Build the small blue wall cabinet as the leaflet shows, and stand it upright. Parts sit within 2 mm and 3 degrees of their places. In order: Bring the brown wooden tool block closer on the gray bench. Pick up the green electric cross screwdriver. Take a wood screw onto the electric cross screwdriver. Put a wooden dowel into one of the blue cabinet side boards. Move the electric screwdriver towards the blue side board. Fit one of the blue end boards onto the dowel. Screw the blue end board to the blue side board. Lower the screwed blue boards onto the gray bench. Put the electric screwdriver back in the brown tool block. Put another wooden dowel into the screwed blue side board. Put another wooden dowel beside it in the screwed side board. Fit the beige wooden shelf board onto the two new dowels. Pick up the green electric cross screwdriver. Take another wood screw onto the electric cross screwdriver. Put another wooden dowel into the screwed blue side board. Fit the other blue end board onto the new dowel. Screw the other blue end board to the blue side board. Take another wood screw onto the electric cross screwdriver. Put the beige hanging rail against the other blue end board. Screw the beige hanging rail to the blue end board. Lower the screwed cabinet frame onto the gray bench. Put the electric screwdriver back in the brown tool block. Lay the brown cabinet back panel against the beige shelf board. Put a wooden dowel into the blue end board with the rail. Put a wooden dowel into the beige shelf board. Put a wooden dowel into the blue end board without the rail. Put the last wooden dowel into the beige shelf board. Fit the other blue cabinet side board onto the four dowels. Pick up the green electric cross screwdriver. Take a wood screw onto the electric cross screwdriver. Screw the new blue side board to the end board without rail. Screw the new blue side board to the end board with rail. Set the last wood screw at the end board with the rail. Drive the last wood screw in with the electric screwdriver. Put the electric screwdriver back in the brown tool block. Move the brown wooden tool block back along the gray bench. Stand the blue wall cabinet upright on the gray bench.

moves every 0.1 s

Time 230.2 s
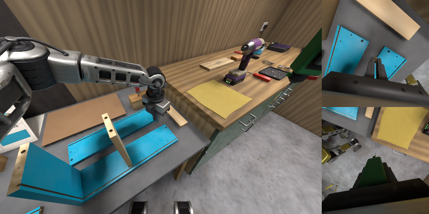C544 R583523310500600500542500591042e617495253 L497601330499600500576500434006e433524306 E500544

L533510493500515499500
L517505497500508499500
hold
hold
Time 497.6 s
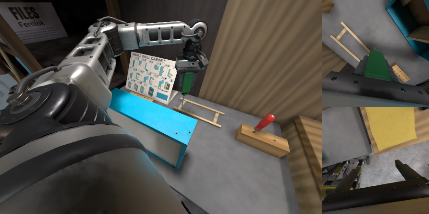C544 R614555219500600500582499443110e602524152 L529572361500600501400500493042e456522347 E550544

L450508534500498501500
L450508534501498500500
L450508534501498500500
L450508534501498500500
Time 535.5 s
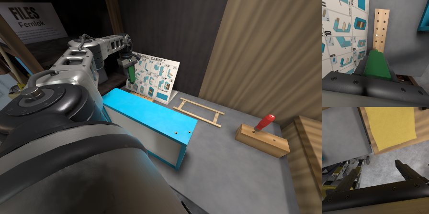C544 R614555219501600499582499443110e602523152 L449591416499600503439502420042e439531343 E550544

L500500501500493499500
L500500501500493499500
L501500500501493500500
L501500500501493500500
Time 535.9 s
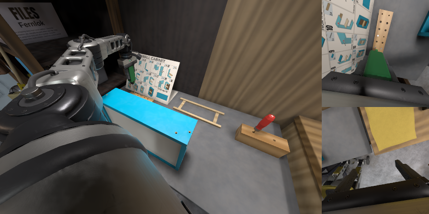C544 R614555219501600499582499443110e602523152 L449591416500600503448502414042e439531343 E550544

L500500500501493499500
L500500502500493499500
L500500502500494499500
L501500500501494500500
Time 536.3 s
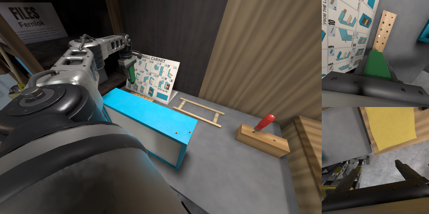C544 R614555219501600500582499443110e602523152 L449591416500600502456502410042e440531344 E550544

L501500501501493500500
L500500501501493499500
L500500501501493499500
L500501501501493499500
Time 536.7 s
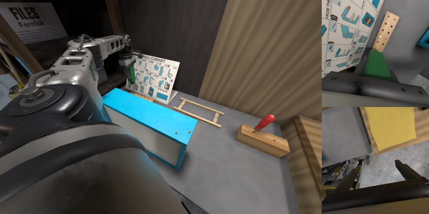C544 R614555219501600499582499443110e602523152 L449591416500600503467502406042e439531343 E550544

L500500501501493499500
L499500501501493499500
L499500501501494499500
hold
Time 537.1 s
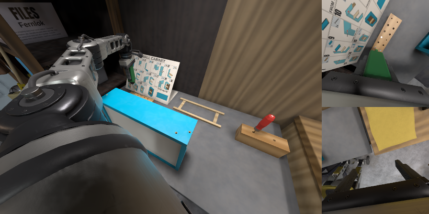C544 R614555219501600499582499443110e602523152 L449591416501600503476503403042e438531343 E550544

hold
hold
L500501501
hold
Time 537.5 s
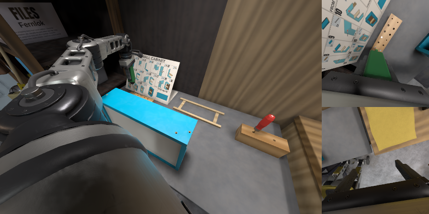C544 R614555219501600500582499443110e602523152 L449591416500600503477503403042e438531343 E550544

L500502501
hold
hold
hold
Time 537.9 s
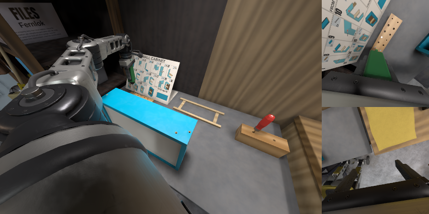C544 R614555219501600500582499443110e602523152 L449591416500600503477503403042e438531343 E550544

hold
hold
hold
L501502501
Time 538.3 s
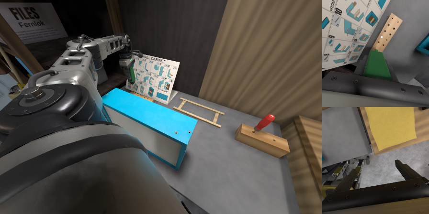C544 R614555219501600500582499443110e602523152 L449591416500600503477503403042e438531343 E550544

hold
hold
hold
hold
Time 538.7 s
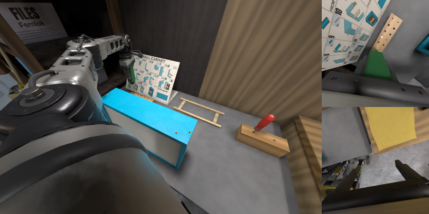C544 R614555219501600500582499443110e602523152 L449591416500600503477503403042e438531343 E550544

hold
hold
hold
L500501501
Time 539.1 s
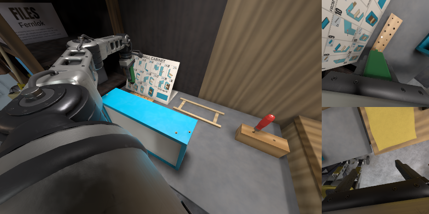C544 R614555219501600500582499443110e602523152 L449591416500600503477503403042e438531343 E550544

L500500500
hold
L500499500
hold
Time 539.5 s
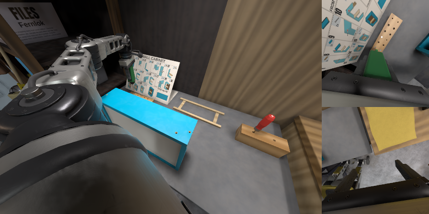C544 R614555219501600499582499443110e602523152 L449591416500600503477503403042e438531343 E550544

hold
L500499500
hold
hold
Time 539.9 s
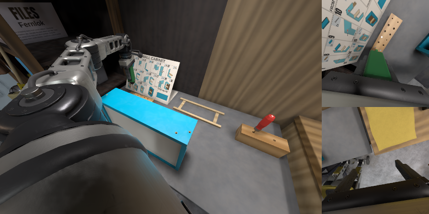C544 R614555219501600499582499443110e602523152 L449591416500600503477503403042e438531343 E550544

hold
L500500500
hold
hold
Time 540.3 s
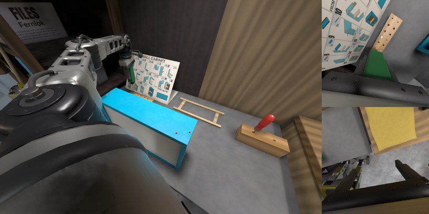C544 R614555219501600499582499443110e602523152 L449591416500600504477504403042e437531343 E550544

hold
hold
L500499500
hold
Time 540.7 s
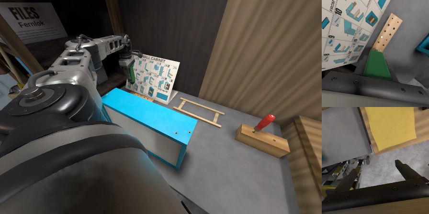C544 R614555219501600499582499443110e602523152 L449591416500600504477504403042e437531343 E550544

hold
hold
L500500500
hold
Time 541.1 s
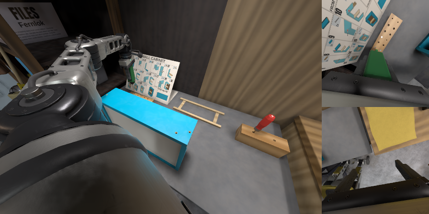C544 R614555219501600499582499443110e602523152 L449591416501600504477504403042e437531343 E550544

hold
L500499500
hold
hold
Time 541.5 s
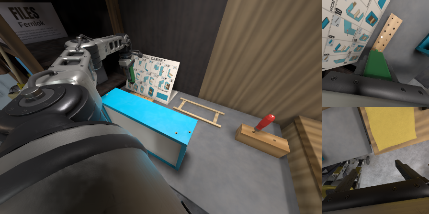C544 R614555219501600499582499443110e602523152 L449591416500600503477503403042e437531343 E550544

hold
hold
L500500500
hold
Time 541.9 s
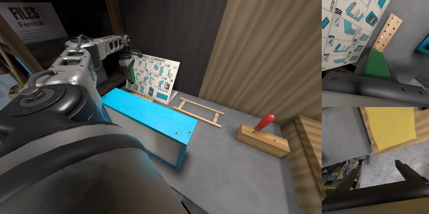C544 R614555219501600499582499443110e602523152 L449591416501600504477504403042e437531343 E550544

hold
hold
hold
hold
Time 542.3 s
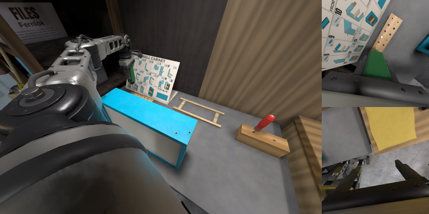C544 R614555219501600499582499443110e602523152 L449591416501600504477504403042e437531343 E550544

L500499500
hold
hold
hold
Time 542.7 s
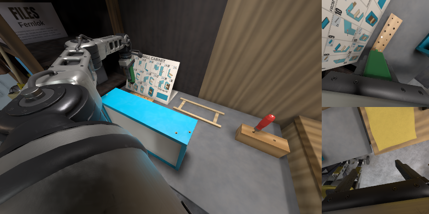C544 R614555219501600499582499443110e602523152 L449591416500600504477504403042e437531343 E550544

hold
hold
hold
L501498500
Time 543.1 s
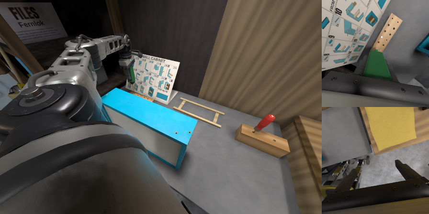C544 R614555219501600499582499443110e602523152 L449591416501600504477504403042e437531343 E550544

hold
L501497500
L500497500
L500497500
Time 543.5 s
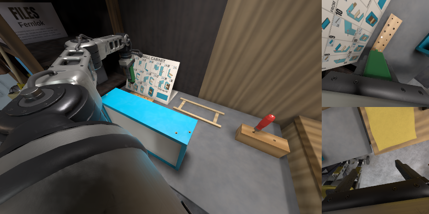C544 R614555219501600499582499443110e602523152 L449590416500600503477503403042e437531343 E550544

L500497500
hold
L500497499
hold
